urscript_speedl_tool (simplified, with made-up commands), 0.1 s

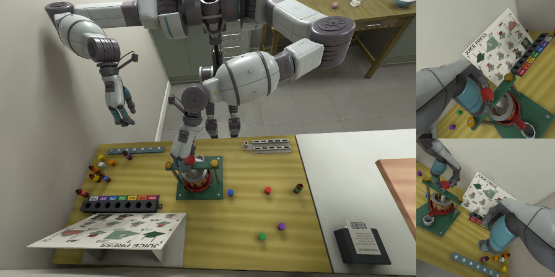R -395 553 515, 0 100 1, -4 1 -100, 40, tips 21 28 153, 34 89 155, 9 88 154. L -156 633 338, 2 100 1, 39 -1 92, 38, tips 22 -28 153, 34 -86 155, 8 -86 154. Base. Camera 899, -10 82 56, 99 13 0

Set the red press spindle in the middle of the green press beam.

right: speedl(in_tool([0.000, 0.000, 0.000, 0.00, 0.00, 0.00]), a=5)
right: rq_move(168)
right: set_thumb([0.000, 0.000, 0.000])
right: set_index([0.000, 0.000, 0.000])
right: set_middle([0.000, 0.000, 0.000])
left: speedl(in_tool([0.002, 0.004, 0.000, -0.03, 0.02, 1.39]), a=5)
left: rq_move(206)
left: set_thumb([0.000, 0.000, 0.000])
left: set_index([0.000, 0.000, 0.000])
left: set_middle([0.000, 0.000, 0.000])
set_base([0.000, 0.000, 0.00])
